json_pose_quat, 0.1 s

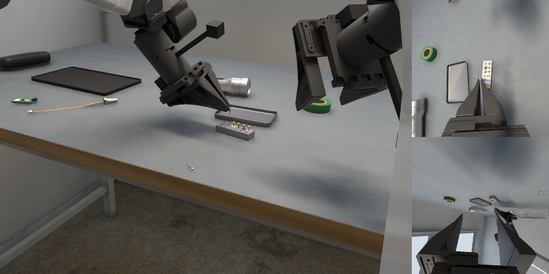R 630 -69 911, 45 68 -57, -84 54 -2, 75. L 661 127 852, 34 -53 -78, -94 -21 -26, 3. Camera 101 -252 1085, 73 55 -40, 61 -79 3
{"right": {"position": [0.630, -0.069, 0.911], "rotation": [0.410, -0.431, 0.775, 0.213], "gripper": 0.075}, "left": {"position": [0.661, 0.127, 0.852], "rotation": [0.094, 0.711, -0.620, 0.319], "gripper": 0.003}}

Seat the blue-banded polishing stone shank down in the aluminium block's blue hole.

{"left": {"position": [0.664, 0.127, 0.849], "rotation": [0.097, 0.711, -0.618, 0.322], "gripper": 0.002}}
